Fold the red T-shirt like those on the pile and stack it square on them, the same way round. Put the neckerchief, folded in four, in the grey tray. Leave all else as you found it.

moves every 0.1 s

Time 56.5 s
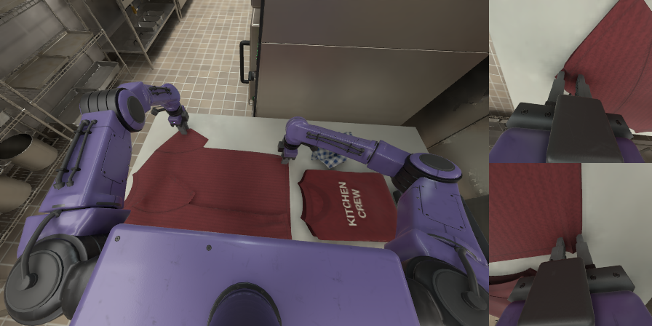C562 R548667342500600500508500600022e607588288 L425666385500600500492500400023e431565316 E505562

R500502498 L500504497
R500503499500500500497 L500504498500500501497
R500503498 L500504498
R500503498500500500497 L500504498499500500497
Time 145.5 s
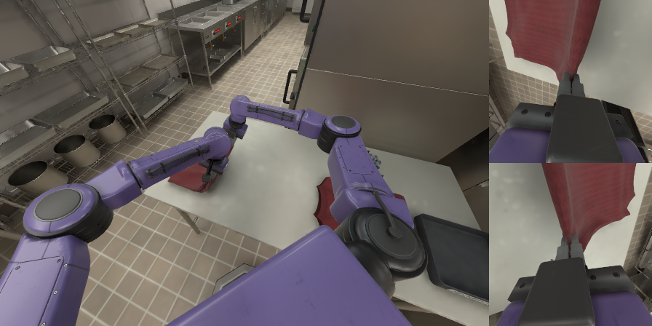C552 R485637388476597509409475534008e567577335 L467637342476597509591525466007e425571276 E472552

R487465504 L488465504
R488465504500500499500 L488465504500500500500
R488466503 L489466503500500499500
R488464502 L488465502e492484495
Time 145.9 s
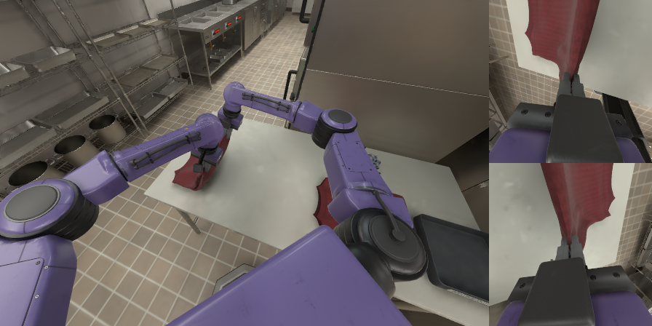C552 R481626389477597509409476534008e562573336 L463626343477597509591525466007e423565274 E472552

R487464501500500499500 L488464501499500499500e493486495
R488464500499500498500 L488464499499500499500e493486495
R488464499 L489464499499500499500e493484494
R490464498 L490464498e494482494
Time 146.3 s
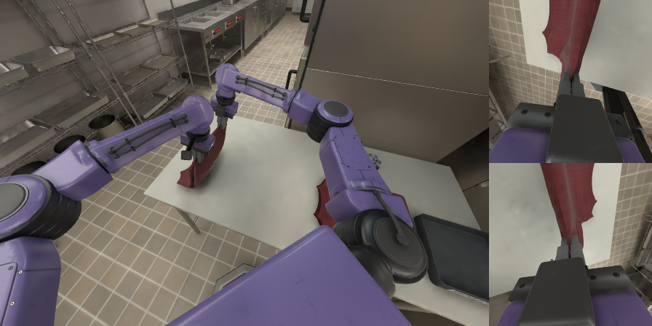C552 R477613389479597508409477534008e557567336 L459613343478597508591523465007e420559273 E472552

R492464497500500499500 L491465497499500499500e496481494
R495464495500501499500 L493463496e497482494
R497463494500502498500 L493463495499501499500
R498462492 L494462493499502499500
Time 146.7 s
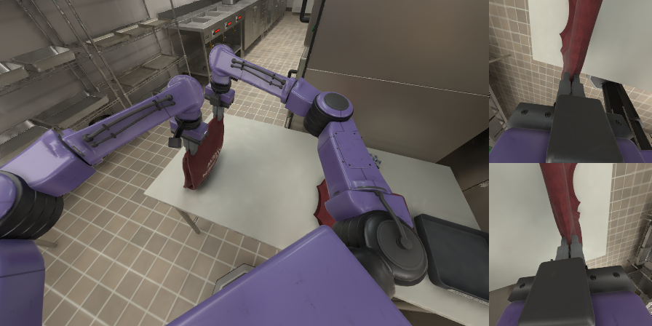C552 R475601388480598508409479536008e553561335 L456601342479598507591522465007e419553270 E472552

R498461490499502498500 L494461492499503498500
R498462488499502498500 L494462490
R498464487499503498500e494484496 L494464489499503498500e493484490
R499469486500504498500 L493470488499504498500e491488490
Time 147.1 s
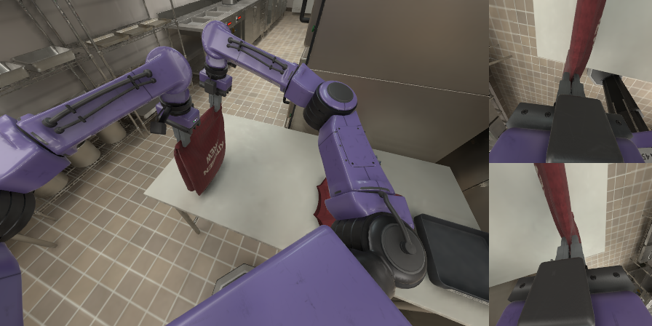C552 R474588384483598508410481539008e551554334 L454588339482598507590519461007e417546267 E472552

R499474485499506498500 L493475488499506498500e488492490
R501480482499508498500 L491479487499508499500e487493490
R503481480499510498500 L490481487499510499500
R505484477499511498500 L489483485498511498500
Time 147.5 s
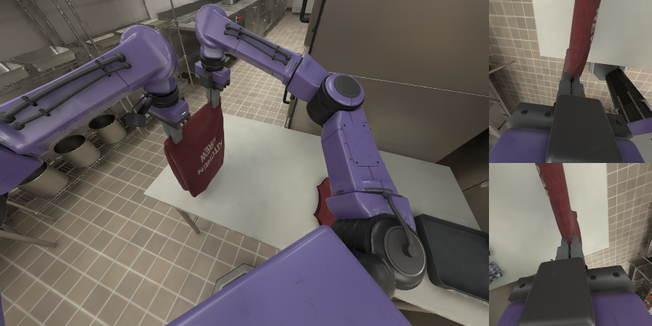C552 R474581379485599508413483546008e552550332 L452581335484598508587518454007e413543264 E472552

R506484475499511498500 L488485485498511498500
R507488474498511498500 L488488485498511498500
R507490474498511498500 L488490486499511498500
R506493474498511498500 L488493486499511499500
